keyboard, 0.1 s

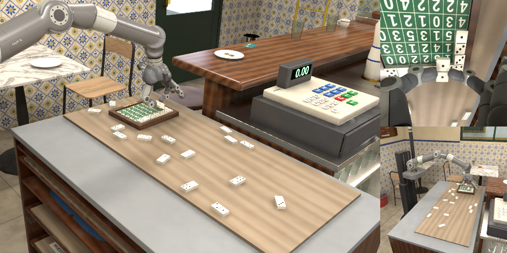R -85 661 1558, 10 99 11, 69 -15 71, 18, tips 0 -23 158, 30 113 167, 0 18 160, -30 107 171. Base. Camera 738, 3 44 90, 100 -7 0

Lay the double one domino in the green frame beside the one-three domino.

> a2 f2 w7 x15
